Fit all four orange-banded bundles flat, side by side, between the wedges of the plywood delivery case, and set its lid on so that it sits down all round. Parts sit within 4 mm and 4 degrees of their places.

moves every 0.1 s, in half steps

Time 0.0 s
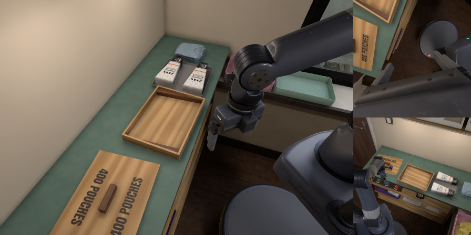C547 R540619340500600500590501543110e611514342

R502498500
B504501500
B515505500
B529511500
B540515500
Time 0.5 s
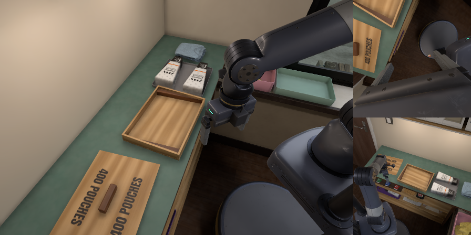C547 R536619344499600500590501544110e607514347

B549518499
B553519499
R502500502 B554519500
B550518500
B542515500
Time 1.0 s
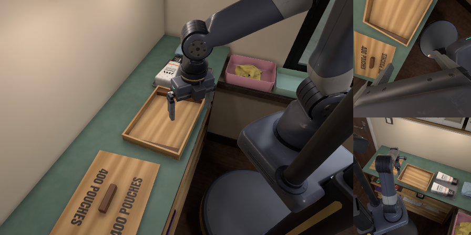C547 R512620367500600500590500543110e585514368

B530511499
B516506499
hold
hold
hold
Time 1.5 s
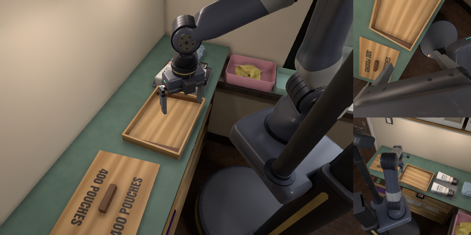C547 R508619372500600500590500543110e579514374

hold
R503504510500502500500
R508510525500506500500
R516522557500512500500
R522534588500518500500
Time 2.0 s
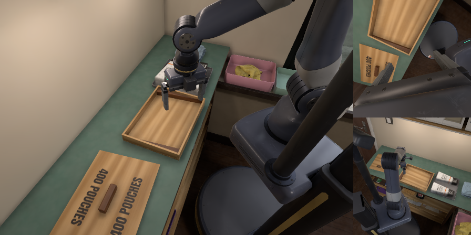C547 R510622378500600500592500539110e579514376

R527540610500522500500
R528542618500524500500
R530544622500524500500
R532544622502524500500
R532544624502526500500
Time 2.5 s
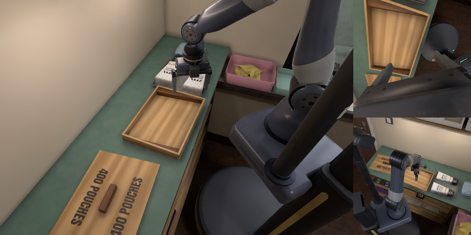C547 R518635413500600499599500515110e574517387

R532544624502526500500
R532544624502526500500
R530542622502524500500
R530542622502524498500
R530544624502526498500
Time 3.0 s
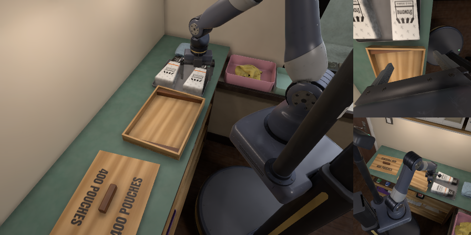C547 R525646443500600499600500494110e568524406

R530544624502526500500
R530544622502526500500
R528542614502524500500
R525538602502520500500
R517526569502514500500
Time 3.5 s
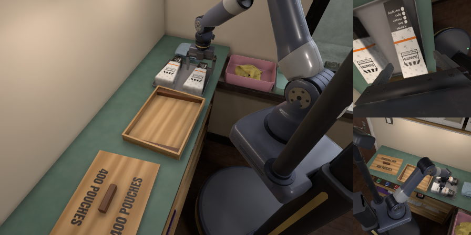C547 R533659476500600499595500470110e566537427

R510514537502508500500
R505504512
hold
hold
R500498500
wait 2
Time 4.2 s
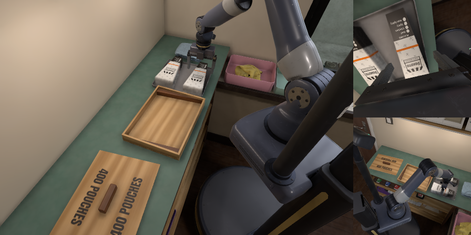C547 R533660479500600500595500468110e566540431

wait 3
R502496498
hold
R502498498
hold
hold
R500502500500500500480
R498508500
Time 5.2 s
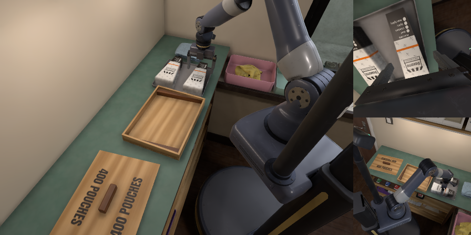C547 R533660479500600500595500468105e566540431

R496516500
R494524500
R496528500
R500526500
R502518498
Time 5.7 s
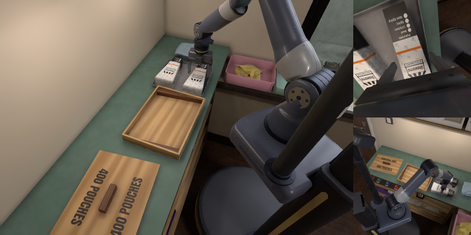C547 R532667479500600500595500468090e564544433

R502510498
R502504498
hold
hold
R502498498500500500477
hold
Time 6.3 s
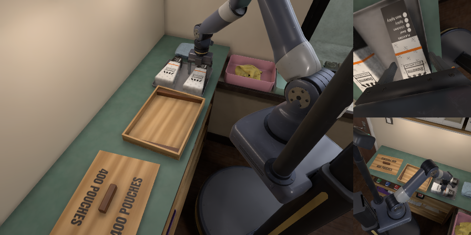C547 R532668479500600500595500468085e564545434

hold
hold
hold
hold
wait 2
R502486500
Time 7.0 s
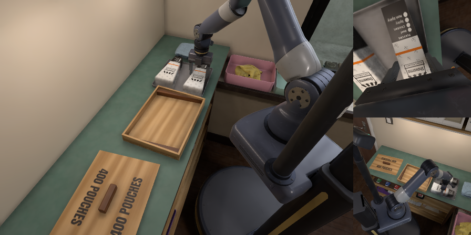C547 R532668479500600500595500468072e564545434

R500472498500498500500
R497450492500496500500
R491436479500490500500
R479446454500476500500
R465472429500460500500
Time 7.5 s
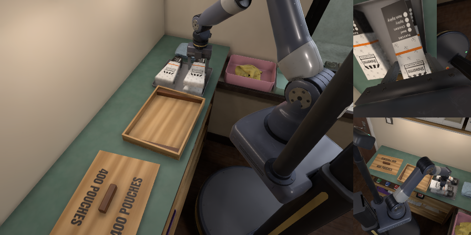C547 R529656474500600500597500478072e565537427

R454490409500450500500
R451496398498444500500
R449498396498444502500
R447498394498442502500
R449498394500442500500
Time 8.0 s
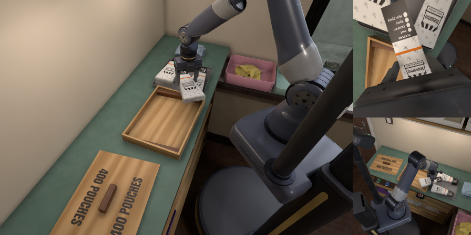C547 R514656444500600500594500534072e558532412

R449498394500444500500
R447496394498442502500
R449498396498442500500
R449498396498444500500
R449500398498444502500
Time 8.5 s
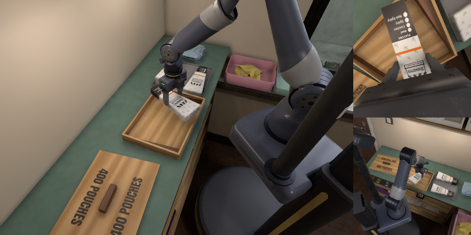C547 R499656416501600500562500578072e550531397

R454512409500448502500
R461526419500456500500
R475528448498472500500
R488522475498486500500
R496510494
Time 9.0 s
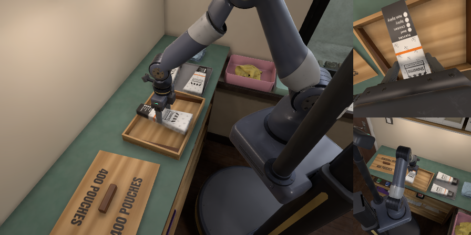C547 R492661401501600500537500593072e542536389

hold
hold
R502498500
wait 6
R504498502
hold
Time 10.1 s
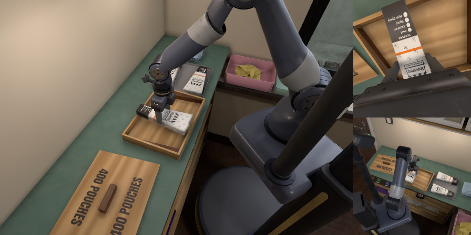C547 R492662401501600500537500593072e542536389

hold
hold
R502502500
R504510500
R504524500500500502500
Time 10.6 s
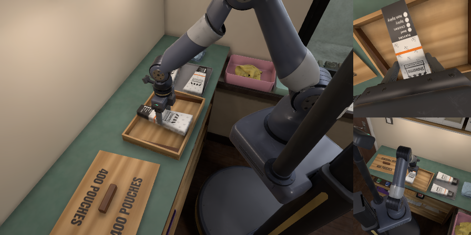C547 R492664401500600500537500593072e541537390

R504536500
R504540500
R502538500
R502526500
R502514500
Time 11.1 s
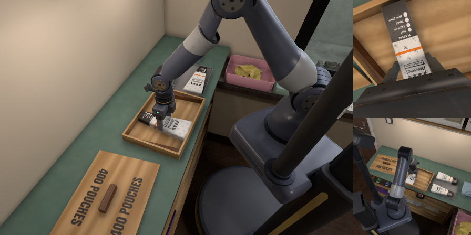C547 R492674401500600500537500593072e536543391

R502506500
hold
hold
R502498500
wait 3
R502498500500500500510
R502498500500500500506
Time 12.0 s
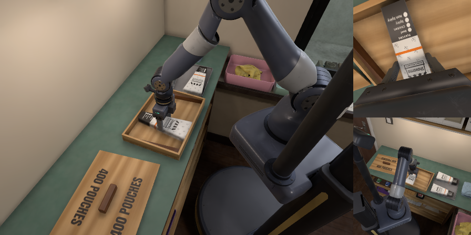C547 R492674401500600500537500593075e536543391

hold
hold
R502496500
R502486500
R502466504500502500514
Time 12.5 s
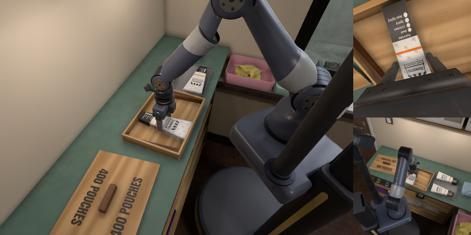C547 R492673401500600500537500593078e536542391

R503438514500508500500
R506428536500518500500
R507444571500532500500
R507470597500546500500
R506488613500554500500
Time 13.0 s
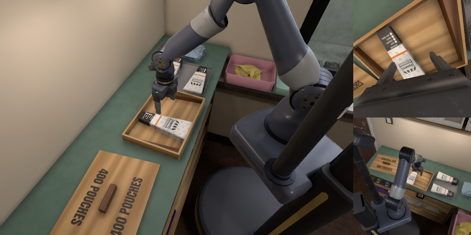C547 R493659415500600500558500581092e545536397

R508496619500556500500
R510498621500556500500
R510500621502558500500
R510500621502558500500
R510498619502556500500
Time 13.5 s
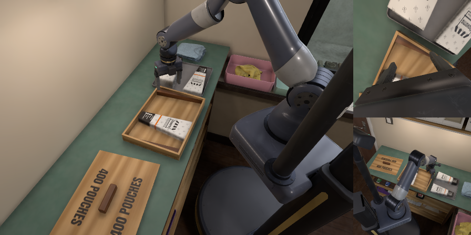C547 R495659445500600499590501545092e547542414

R510498621502558500500
R508498619500558500500
R508498619500556500500
R510498615502554500500
R509500601502548500500
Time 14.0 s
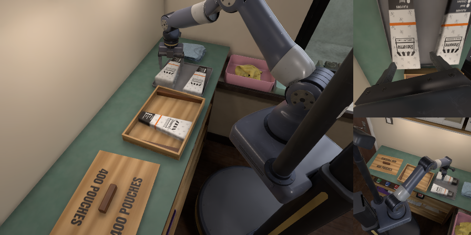C547 R497659481500600499599500486092e548556431

R507504581502540500500
R505512548502524500500
R505512522502510500500
R504506506
R502500500
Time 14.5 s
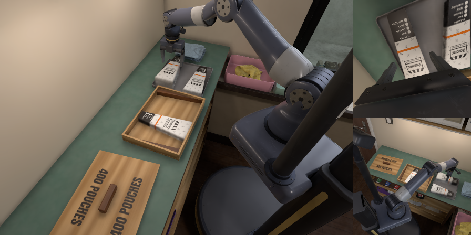C547 R498661494500600500594500466092e549565437

R502500498500500500500
hold
hold
hold
R498502498500500500497
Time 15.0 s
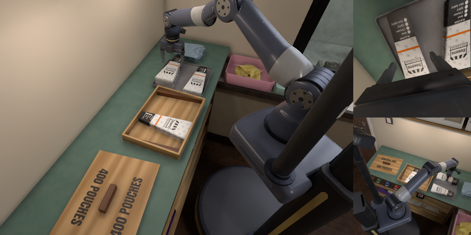C547 R498661494500600500594500466091e548565437

R494510496
R496520496
R498522498
R500518500
R502514500
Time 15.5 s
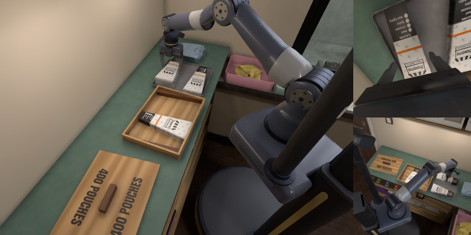C547 R496666493501600500594499466089e547568438

hold
R502500498
R502498498500500502478
hold
hold
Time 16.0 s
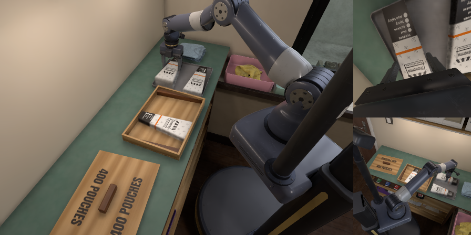C547 R496668493500600500594500466072e547569438

hold
hold
hold
R502498500500500500495
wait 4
R502486498
R502474494500496500500
R503460480500484500500
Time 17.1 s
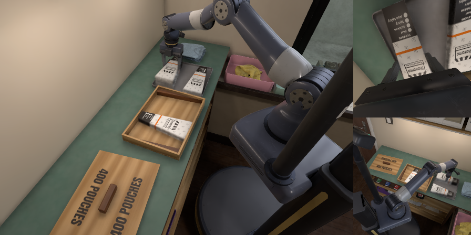C547 R496666493500600500594500466072e547567438

R507452460500472500500
R512464437500454500500
R516486415500436500500
R517496401500426500500
R517496397498424500500
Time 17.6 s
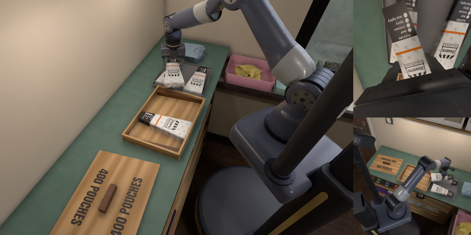C547 R499659474500600501599500515072e549550427

R519496395498422500500
R519498399498422500500
R519498399498422500500
R517498397498424500500
R516502411498434500500
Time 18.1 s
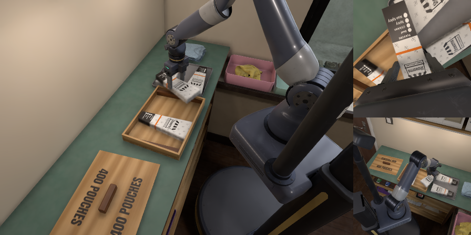C547 R504659446500600500562500578072e551538413

R513506429498446500500
R509512455500466500500
R505514478500484500500
R505510492
hold
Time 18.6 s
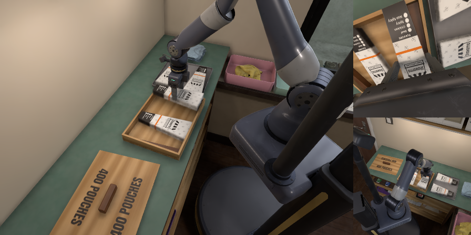C547 R506662435500600500537500593072e550536408

hold
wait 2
R502502500
R500510500
R500520500
R502528498
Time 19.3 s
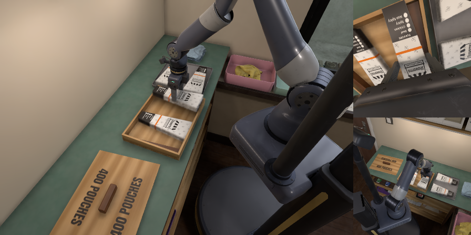C547 R505665435500600500537500593072e548538409

R502530500
R502530500
R502522500
R502512498
hold
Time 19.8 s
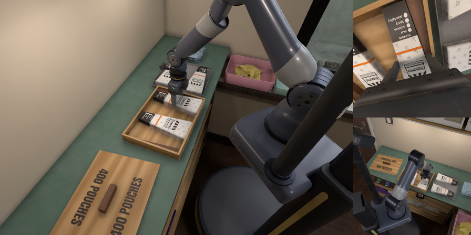C547 R505672435500600500537500593072e545542411

R502498500
hold
hold
R504498498500500502510
R502498498500500502504
R502496500
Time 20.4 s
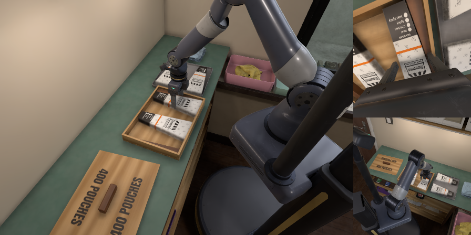C547 R505672435499600499537501593077e545542411

R502486500
R502472504500496500516
R501458516500486500500
R498454534500472500500
R494468562500452500500
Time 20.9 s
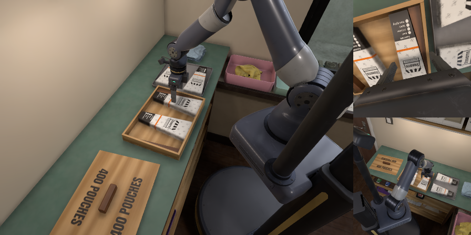C547 R505664439499600500527501596092e549539411

R490486588500432500500
R487496599500422500500
R487498603500418500500
R487500603502416500500
R487500601502418500500
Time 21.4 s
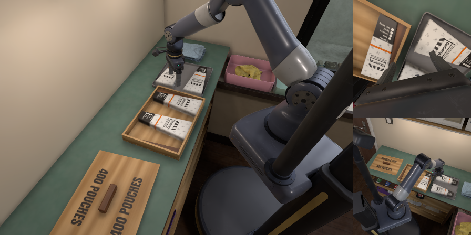C547 R501663465500600499457501590092e549548424

R487498605500416500500
R489500601500418502500
R490508590502428502500
R491516572502442502500
R495520542500464500500
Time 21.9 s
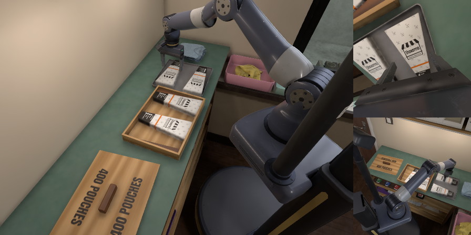C547 R497664489500600500411500545092e548565437

R499520520500482500500
R500512506
hold
hold
hold
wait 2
